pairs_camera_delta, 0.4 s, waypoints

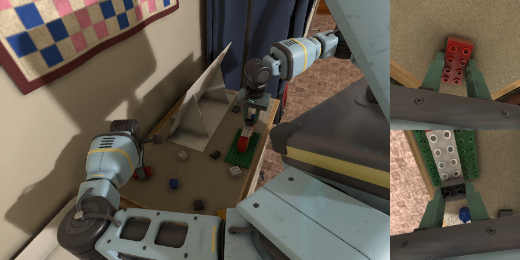R 222 -42 850, 7 72 69, -90 -26 36, 30. L -194 152 784, 7 72 69, 14 68 -72, 30. Base. Camera 668, -7 -72 -69

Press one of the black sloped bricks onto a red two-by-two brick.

R: position x=+0 y=+3 z=+5 rotation rx=+0.0 ry=-0.1 rz=+0.1 grip=-29 | L: position x=+0 y=+1 z=+1 grip=-30 | base forward=+0 left=+0 turn_left=+0.0
